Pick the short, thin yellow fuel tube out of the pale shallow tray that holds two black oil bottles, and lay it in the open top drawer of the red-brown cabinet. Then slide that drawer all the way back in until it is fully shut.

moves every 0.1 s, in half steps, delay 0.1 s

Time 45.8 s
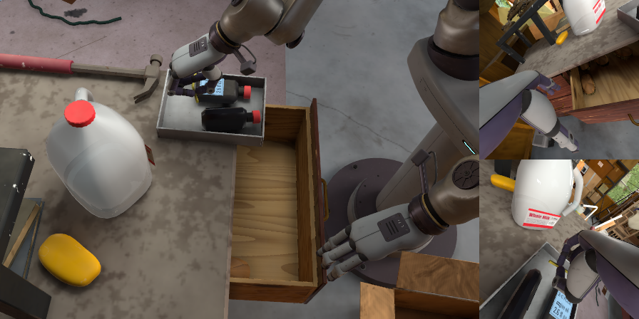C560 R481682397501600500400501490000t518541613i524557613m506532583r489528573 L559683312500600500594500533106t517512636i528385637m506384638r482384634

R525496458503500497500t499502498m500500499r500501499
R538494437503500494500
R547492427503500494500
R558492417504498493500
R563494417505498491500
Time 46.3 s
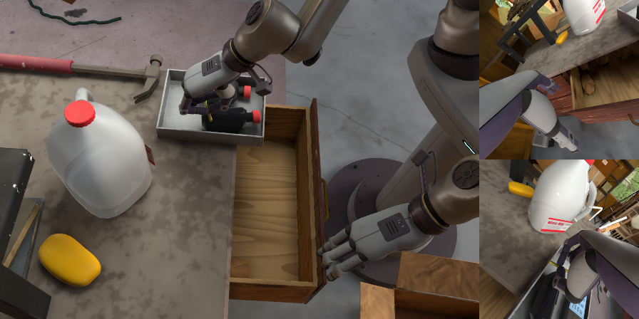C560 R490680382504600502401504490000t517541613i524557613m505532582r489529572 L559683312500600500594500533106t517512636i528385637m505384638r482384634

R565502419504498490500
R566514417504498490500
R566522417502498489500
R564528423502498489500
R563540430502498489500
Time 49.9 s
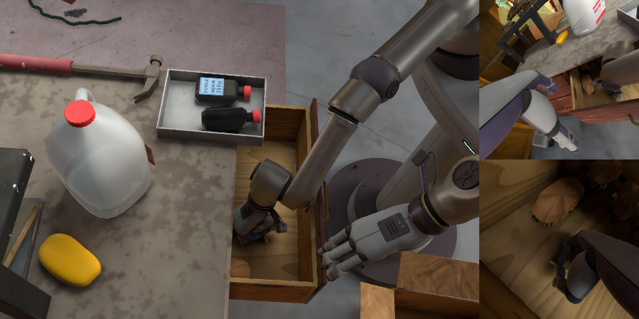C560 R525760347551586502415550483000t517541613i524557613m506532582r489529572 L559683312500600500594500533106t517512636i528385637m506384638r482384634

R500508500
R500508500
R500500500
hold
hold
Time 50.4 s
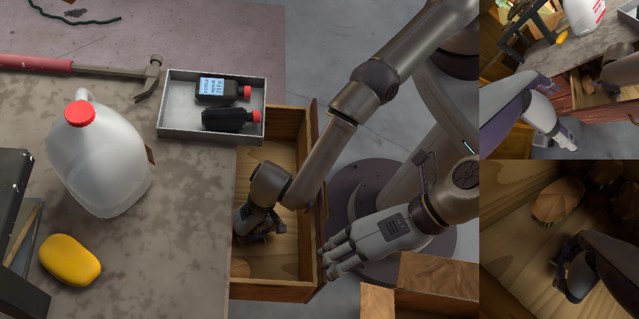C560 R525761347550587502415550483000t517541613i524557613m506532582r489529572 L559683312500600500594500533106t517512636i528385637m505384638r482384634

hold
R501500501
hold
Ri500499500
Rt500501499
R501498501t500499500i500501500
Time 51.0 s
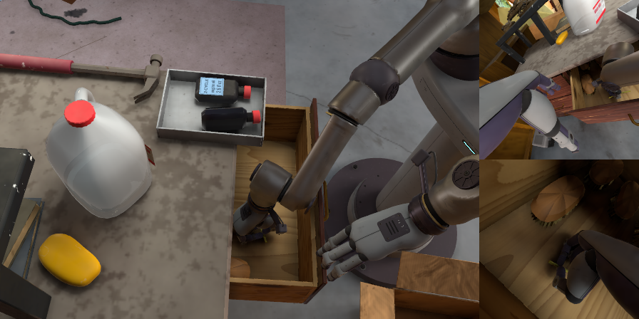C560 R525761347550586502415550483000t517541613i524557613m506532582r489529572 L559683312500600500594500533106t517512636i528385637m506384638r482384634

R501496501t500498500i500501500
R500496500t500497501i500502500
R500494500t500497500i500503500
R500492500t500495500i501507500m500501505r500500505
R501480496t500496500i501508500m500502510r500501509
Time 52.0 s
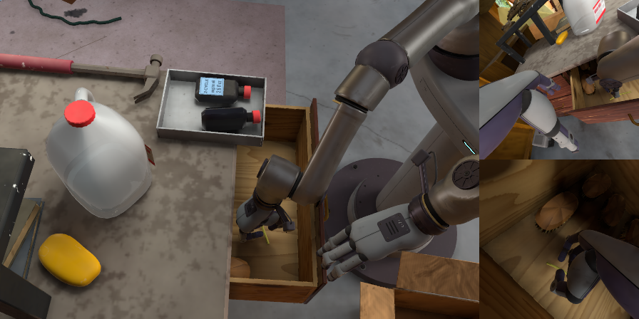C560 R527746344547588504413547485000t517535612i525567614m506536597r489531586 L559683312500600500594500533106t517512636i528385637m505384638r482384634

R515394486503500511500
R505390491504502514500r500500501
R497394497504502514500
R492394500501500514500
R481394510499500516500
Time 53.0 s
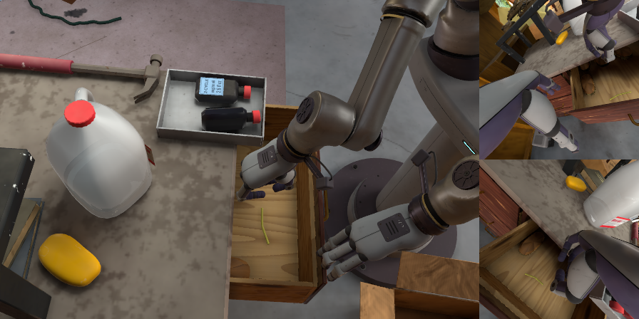C560 R520694348522597505403523487000t517535612i525567614m506536598r489530588 L559683312500600500594500533106t517512636i528385637m506384638r482384634

R504446576495502533500
R520460582493504534500
R529466585493504534500
R530468586495504536500
R527470575496502531500
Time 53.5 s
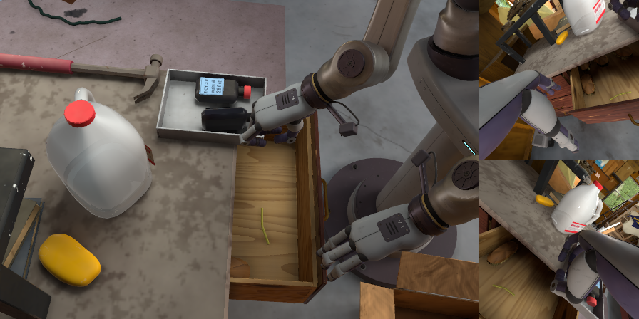C560 R521678371488599501401488491000t517535612i525567614m505536598r489530588 L559683312500600500595500533106t517512636i528385637m506384638r482384634

R522474568496502529500
R519478563496502526500
R516482552495502520500
R512484540497502516500
R507488531499502513500
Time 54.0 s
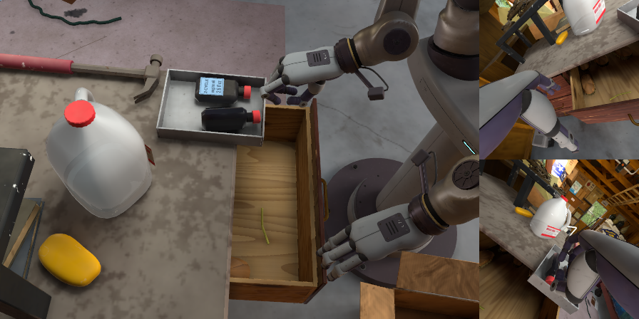C560 R526671387464593497407464494000t517535612i525567614m506536598r489530588 L559683312500600500594500533106t517512636i528385637m506384638r482384634

R505494518
hold
hold
R499500499500500500500
hold
R500500500i500500501
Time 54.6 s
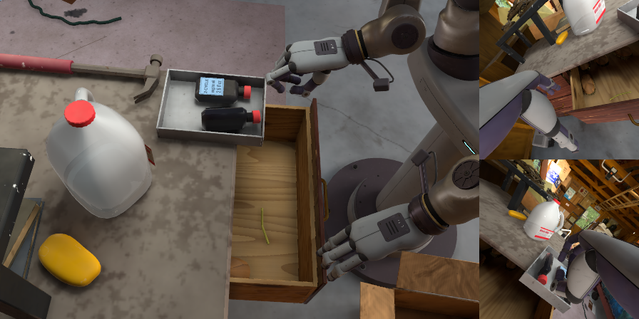C560 R527670391460591497409460494000t517535612i525567614m506536598r489530588 L559683312500600500594500533106t517512636i528385637m505384638r482384634

Rt501498504i500504507m500502504
Rt503487517i501517520m500513520
Rt502471523i503535523m500534532
Rt499462518i503540515m500563534
Rt496469508i502527505m500558521
Rt499480500
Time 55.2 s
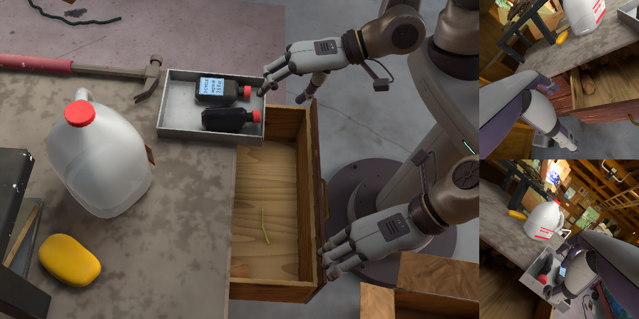C560 R527670391460591497409460494088t518497637i528610639m505593638r489530588 L559683312500600500594500533106t517512636i528385637m506384638r482384634

Rt499491499i501506499m500523500
Rm500512499
hold
Rt500502501i500498501m500498500
R499506504500502503500t500507501i499492501m500491500
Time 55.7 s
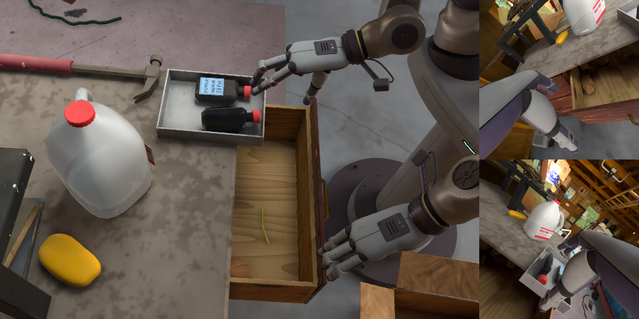C560 R527670391460591497409460494106t517488636i528615637m506615638r489530588 L559683312500600500594500533106t517512636i528385637m505384638r482384634

R499512507500502506500t500513501i499489501m500488500
R499516510500502506500i499489500m500488500
R498516511499502507500i499491499m500488500
R498516511499502507500i499490500m500488500
R498514511500502506500t499503498i499490500m500488500
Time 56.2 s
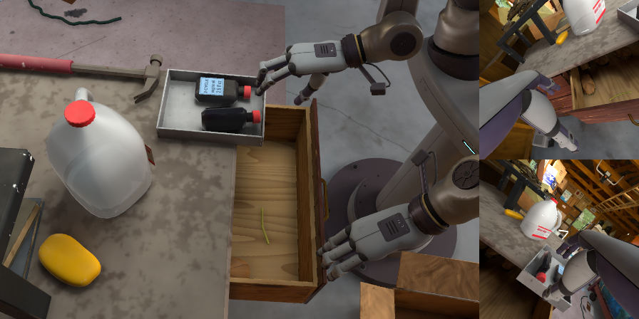C560 R526674393454589498411454496079t517502638i527598638m505596638r489530588 L559683312500600500594500533106t517512636i528385637m506384638r482384634

R498514509500502506500t500508499i499489500m500488500
R498516509499502507500t500511500i499490500m500488500
R499516510499504507500t500511500i499489500m500488500
R498516511500504506500t500511500i499488500m500488500
R498516511500502506500t500511500i499487500m500495500
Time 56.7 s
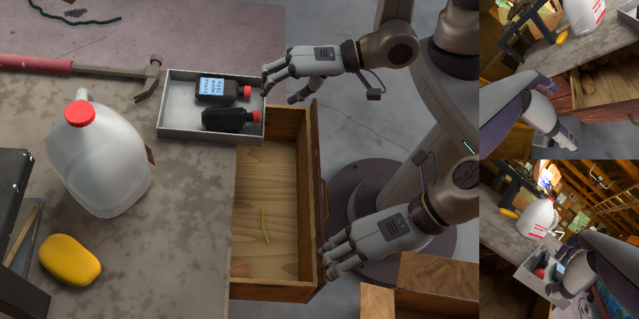C560 R525678396449586499414449499047t517516637i525581638m505577638r489530588 L559683312500600500594500533106t517512636i528385637m506384638r482384634

R498514511499502507500t500510500i499493500m500495500
R499514510499502507500t500510500i500496500
R499516510500502506500t500502499i500497499m500497499
R499516510500502506500t501511497i499492498m500493497r500499497
R498514509500502506500t500503500i500499500m500500499r500501500
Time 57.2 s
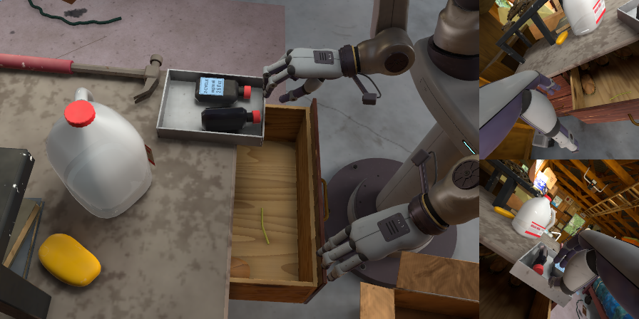C560 R525681399444583500417444500027t517528636i524570637m506570637r489530588 L559683312500600500594500533106t517512636i528385637m505384638r482384634

Rm500502501r500500501
R499502501t499497502m500503502
Rt500508498i500496499m500496499r500499498
Rt500501500i500501500m500501500r500501500
R500502500m500501500r500501500
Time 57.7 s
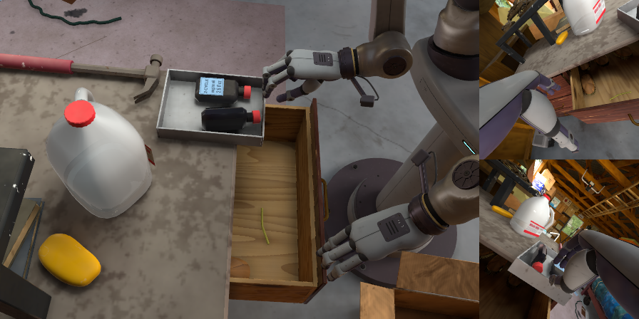C560 R525682400443582500418443500020t517533636i524569638m505569637r489530587 L559683312500600500594500533106t517512636i528385637m505384638r482384634

R496520502
R492542503
R492550503
R495548503
R496538502
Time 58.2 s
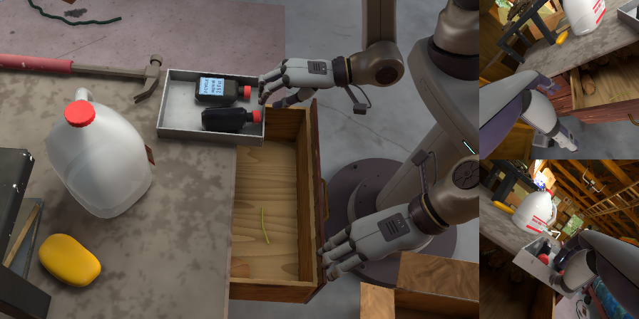C560 R523691400443582500418443500025t517531637i524572638m505572637r489531588 L559683312500600500594500533106t517512636i528385637m506384638r482384634

R497528500
R500514500
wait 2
Rt500502500i500497500m500498500
Rt500505500i499494500m500496500
Ri500499500m500496500
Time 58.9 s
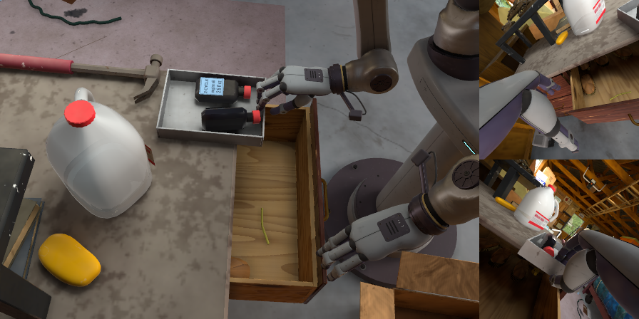C560 R523696400443582500418443500023t517532637i524572638m506571637r489531588 L559683312500600500594500533106t517512636i528385637m506384638r482384634

Rt500504500m500496500
Rt500504500m500495500
Rt500504500m500501500
Rt500504500m500501500
Rt500504500
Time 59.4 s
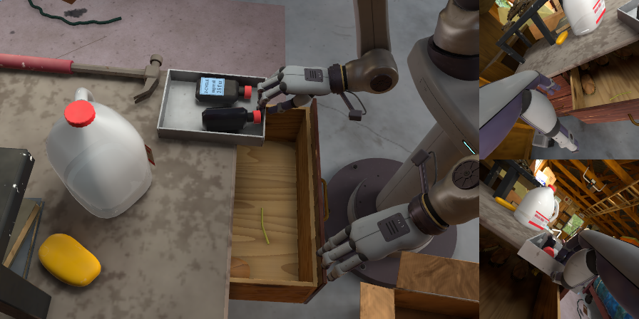C560 R523696400443582500418443500015t517539637i524571638m505568638r489531588 L559683312500600500594500533106t517512636i528385637m505384638r482384634

Rt499504500
Rt499504500
Rt500504500
Rt500504500
Rt500500499i500498499m500498499
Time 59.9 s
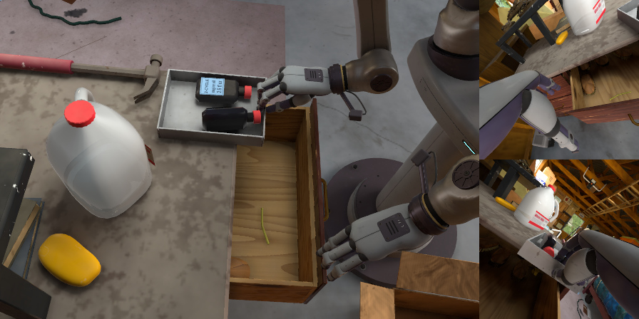C560 R523696400443582500418443500008t517545637i524571638m506569638r489531588 L559683312500600500594500533106t517512636i528385637m505384638r482384634

Rt501507497i499494498m500494498r500499498
Rt502516493i499489497m500490496r500498495
Rt503523489i499486496m500487494
Rr500499495
R500492500r500499495
R500482500500500503500t502520491r500499495
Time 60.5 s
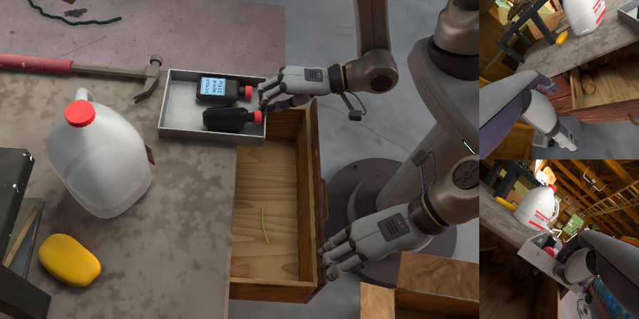C560 R523696400443582500418443500001t517549635i524567637m505565637r489529583 L559683312500600500594500533106t517512636i528385637m506384638r482384634

R500466500r500499495
R500456500500500503500r500499495
R496450502500500506500r500499495
R493452505r500500495
R492460506
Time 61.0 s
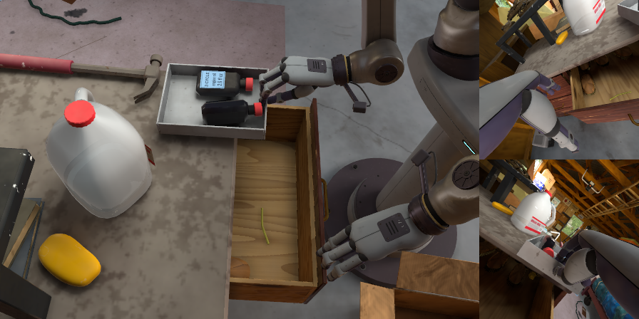C560 R522687401442581500419442500002t517549635i524568638m506565637r489528575 L559683312500600500594500533106t517512636i528385637m506384638r482384634

R492466506500500503500r500500497
R496480504
R499492501
R500498500500500503500
hold
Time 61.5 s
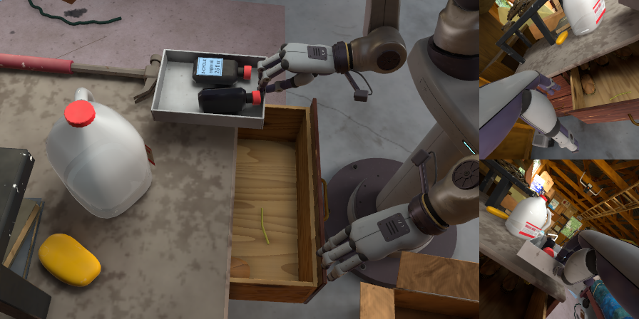C560 R521680402441581500419441500002t517549635i524568638m506565637r489528571 L559683312500600500594500533106t517512636i528385637m506384638r482384634

hold
R483500501 Lt500498501i500502501m500502500r500502500
R460498502500502503500 Lt500495501i500505501m500505500r500505500
R439498502 Lt500496501
R426498501499500504500 Lt500494500i500505500m500505500r500505500
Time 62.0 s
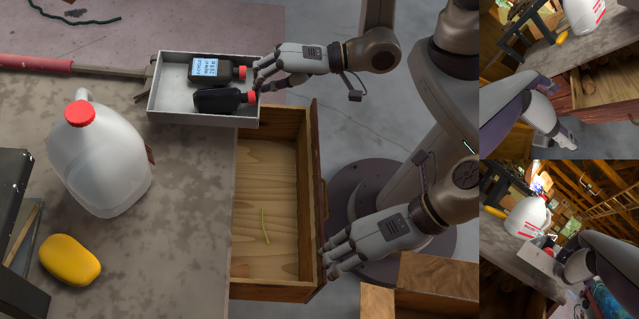C560 R515680402441580501420441501002t517549635i524568638m506565637r489528571 L559683312500600500594500533104t517509637i528389638m505388638r483387634

R418496505499500504500 Lt500494500i500504500m500505500r500505500
R414496503 Li500504500m500505500r500505500
R411496504 L503500494500506497500t500495500i500504500m500505500r500505500
R408496504499500504500 L504502487500514494500t500495500i500504500m500505500r500505500
R411496504 L502500480500522494500t500495500i500504500m500505500r500505500
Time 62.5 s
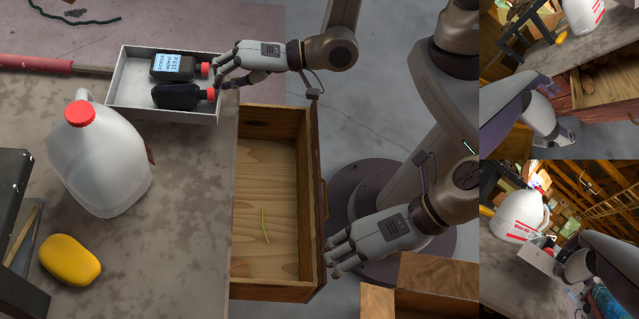C560 R492680403440580501420440501002t517549635i524568638m506565637r489528571 L559683311502600500595499530089t517501637i527395638m505395638r483395634

R410496505499502504500 L500498476501528496500t500495500i500504500m500505500r500505500
R412496505 L499496477503532500500t500495500i500504500m500505500r500505500
R415496505500500506500 L495496482503532503500t500495500i500504500m500505500r500505500
R431496502 L495498488503526505500t500495500i500504500m500505500r500505500
R449496503 L495502493503520505500t500495500i500504500m500505500r500505500
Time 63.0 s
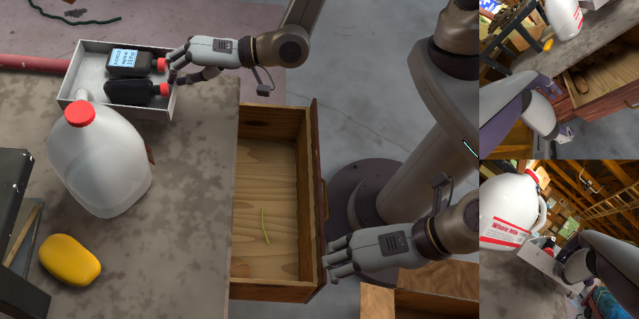C560 R471679405439579502421439502002t517549635i524568638m505565637r489528571 L559682306503600500600497506076t517494637i527401638m505402638r484402634

R460496502 L497504497503516505500t500495500i500504500m500505500r500505500
R462496501499502504500 L499506499503514505500t500496500i500504500m500505500r500505500
R449498500t502519491i499487495 L500514503505518510500t500496500i500504500m500505500r500505500
R429498501 L503526511508526515500t500496500i500504500m500505500r500505500
R415502499 L510540525511530518500t500496500i500504500m500505500r500505500
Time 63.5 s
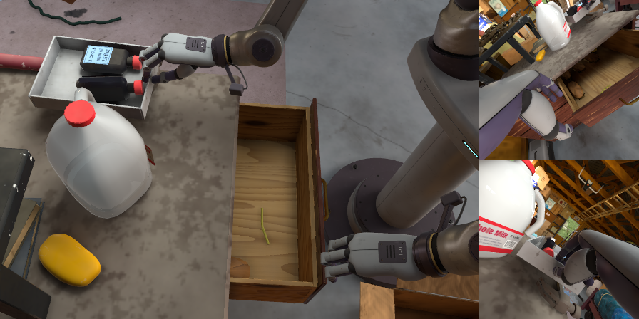C560 R457679405438578502422438503001t517549635i524568638m505565637r489528571 L558684306498600504599503488062t517487637i526407638m506410638r485409634

R416506489 L519552533512530519500t500496500i500504500m500505500r500505500
R422518479 L528566547512530519500t500496500i500505500m500505500r500505500
R437530471 L538574553512526519500t500496500i500505500m500505500r500505500
R456540468500500503500 L544582558514520520500t500496500i500505500m500505500r500505500
R477542469500500500500 L543584554511514523500t500496500i499505500m500505500r500505500
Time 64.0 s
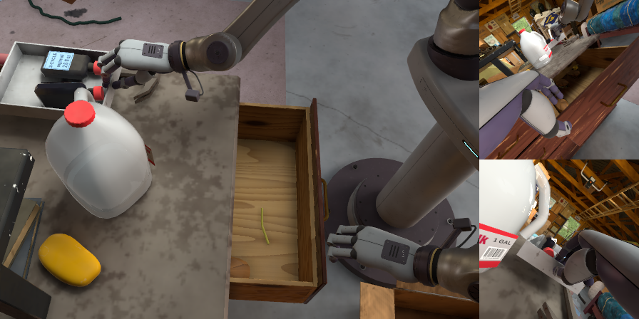C560 R436683402438579502421438503001t517549635i524567637m505565637r489528571 L563699317483597518590522463049t517481637i526414638m505417638r485417634

R489538477 L534584543508508524500t500496500i499506500m500505500r500505500
R495536485 L521584527504498522500t500496500i499506500m500505500r500505500
R495526493500500500500 L512574511498492520500t500496500i499506500m500505500r500505500
R497518497 L508568500494490516500t500496500i499506500m500505500r500505500
R500512497 L507554495493490510500t500496500i499506500m500505500r500505500
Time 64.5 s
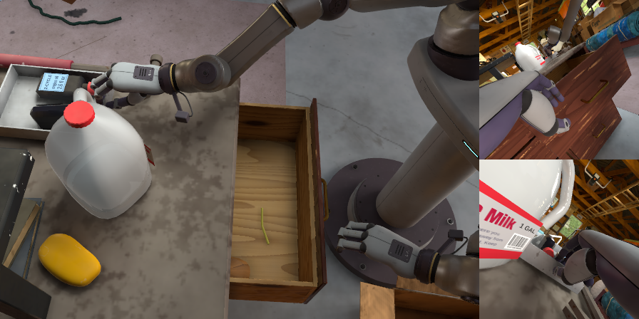C560 R433693397440580502420440503001t517549635i524568637m505565637r489528571 L570721327464590524582543462035t517476637i525422638m506425638r486425634

R500508497 L504542496495492506500t500496500i499506500m500505500r500505500
R500504497500500500500 L503526497496494504500t499496500i499506500m500505500r500505500
R499502499 Lt499495500i499506500m500505500r500505500
L501502499t500495500i499506500m500505500r500505500
R500500500 Lt500495500i499506500m500505500r500505500
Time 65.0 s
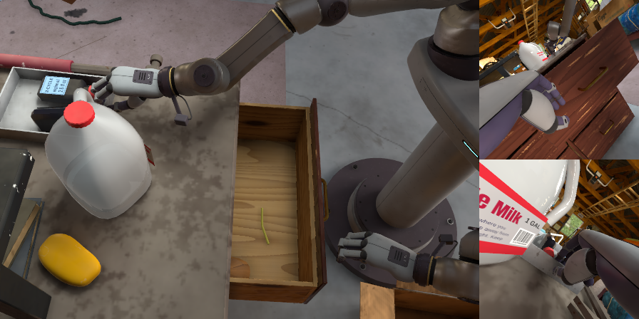C560 R433696397441580502420441503001t517549635i524567637m505565637r489528571 L571730325457588518581547466019t516469637i524433638m506434638r487433634

Lt500495500i499506500m500505500r500505500
Lt500495500i499507500m500505500r500505500
Lt500495500i499507500m500505500r500505500
Lt500495500m500505500r500505500
R500502500500500500500t501510496i500494498m500495497 L492500500t500495500
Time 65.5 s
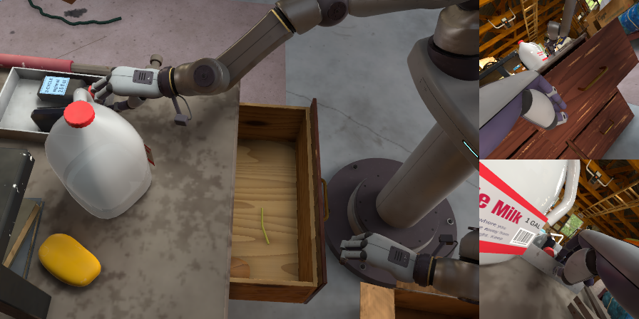C560 R433696397441580502420441503001t517549635i524567637m506565637r489528571 L571730325457588518581547466003t517461637i523443639m506442638r488441634

Rt500499500i500499500m500499500 L477500501t500495500
R500492500500500500500i500501500m500501500 L465500503t500494500
R503476500t500498500i500501500m500501500 L459500504t500498499i500501499
R511454499500500500500t500499500i500502500m500502500 L460500502t501491497i500506498m500503499
R524434500500498497500t500498500i500503500m500503500 L466498502t501489496i499507497m500503498
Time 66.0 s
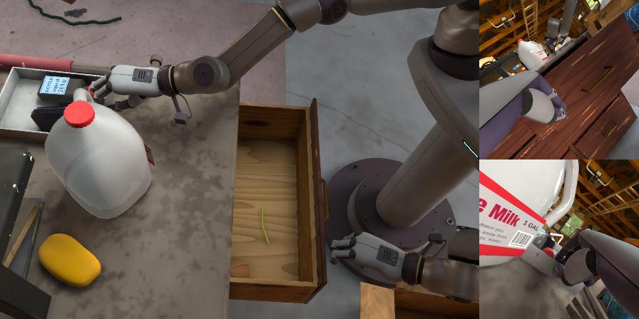C560 R433692397441581502419441503006t517546635i524569637m506567638r489528571 L563730326457588518581547466000t517456637i523444638m506444638r488444634

R544432502501496493500t500488501i501507500m500507500r500501507 L467498500t500495498i500503498m500501499
R565442505501496487500t500486501m500505500r500501510 L463500502t500497499i500502499
R577452507501496484500t500488501i500502500r500501510 L446502503i500503499
R574462507501496484500t500493501i500499500r500502510 L434500502
R563470505501494484500i500497500r500502508 L422500503
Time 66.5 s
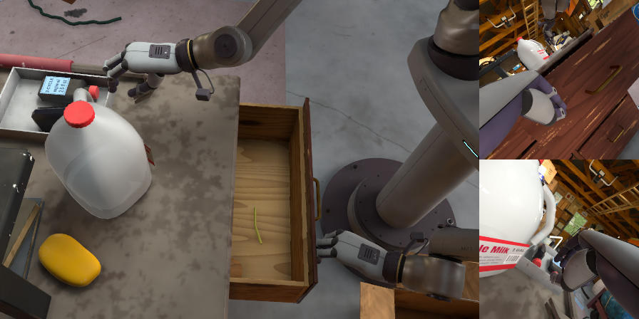C560 R449677397447585500415447500025t517532636i525575637m505573638r489529581 L552730326456588518581547466000t516455636i523444638m506445637r488446633

R553472504501496487500 L418500505
R543478503501496490500 L415500505
R531486501500498492500 L418500505
R520490502500498494500r500500501 L420500506
L422500506
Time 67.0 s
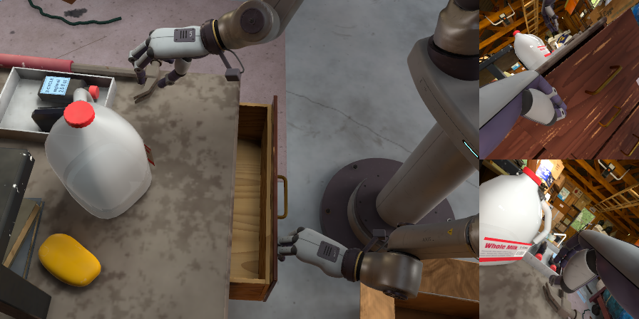C560 R460671398455589498411455497027t517530637i524573637m505573638r489530587 L533730327456588518581547466000t516455636i523444638m506445637r488446633

L430500507
L439500505
L453498504
L465498503
L476498503
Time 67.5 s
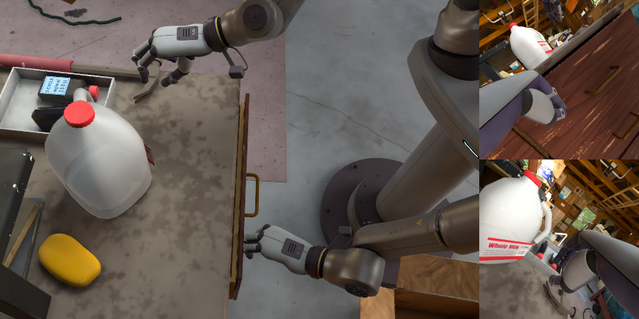C560 R462670398456590498410456497027t517530637i524573637m505573638r489530588 L516730328457588519582547466000t516455636i523444638m506445637r488446633

L487498502
hold
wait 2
L496498502
L493498502
L490498502i500502499
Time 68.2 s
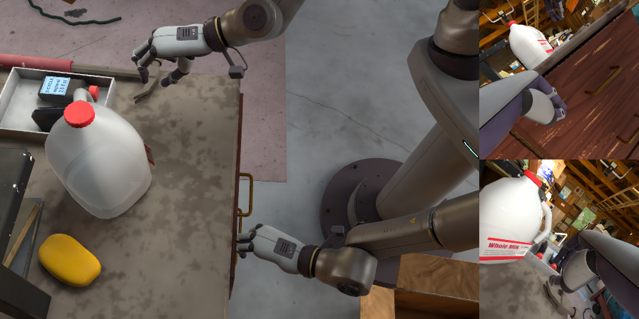C560 R462670398456590498410456497027t517530637i524573637m506573638r489530588 L514730328456588518581547467000t516455636i523444638m505445637r488446633

L490498502
L490498502
L490498502i500503499
hold
L493498502
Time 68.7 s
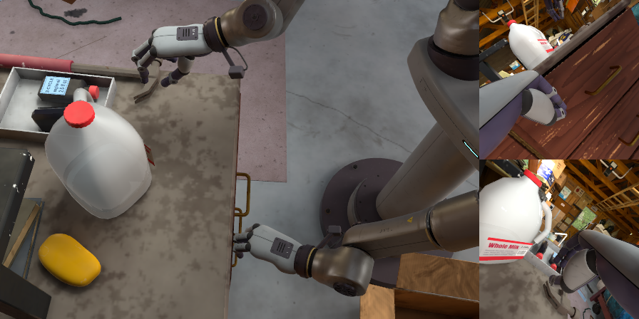C560 R462670398456590498410456497027t517530637i524573637m506573638r489530588 L512730328456588518581547467000t516455636i523443638m505445637r488446633

L490498502
L490498502
L490498502
hold
L493498502
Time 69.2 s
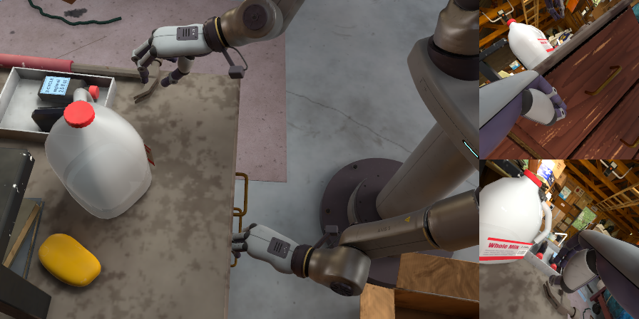C560 R462670398456590498410456497027t517530637i524573637m505573638r489530588 L511730328456588518581547467000t516455636i523443638m505446637r488447633

L490498502
L487498502
L500500500500500500500
L500500500500502497500
L500500500
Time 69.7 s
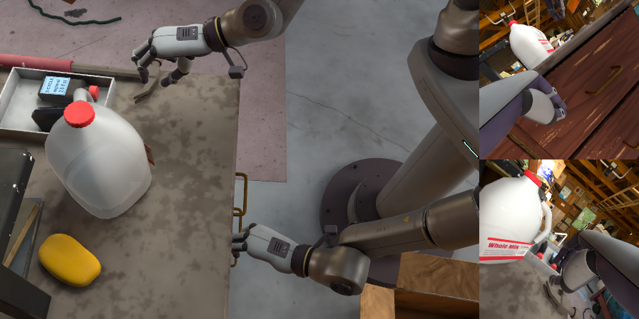C560 R462670398456590498410456497027t517530637i524573637m505573638r489530588 L510730329455587518581549467000t516455636i523444638m506445637r488446633

hold
L499500501
hold
L503500503t501497499m500499500r500497501
L521498500t500504500i500495500m500492501r499492501
L543494500t500516501i501485501m500483501r498481502
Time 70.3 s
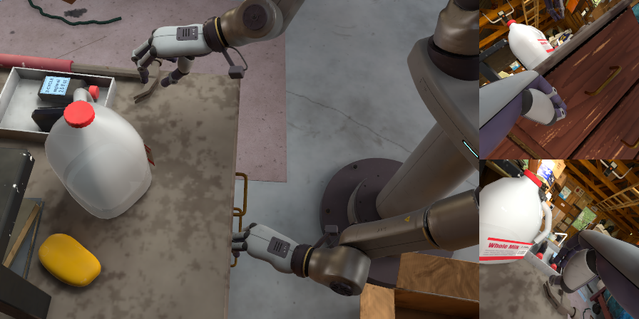C560 R461670398456590498410456497027t517530637i524573637m506573638r489530588 L512730329456588518581548466000t516456636i523443638m505443637r488443634

L562488497t500524501i502477500m500480501r498478501
L571484499m500487499r499485499
L568478496i501488499m500488499r499491499
L562474497m500492500r499494499
L551476497
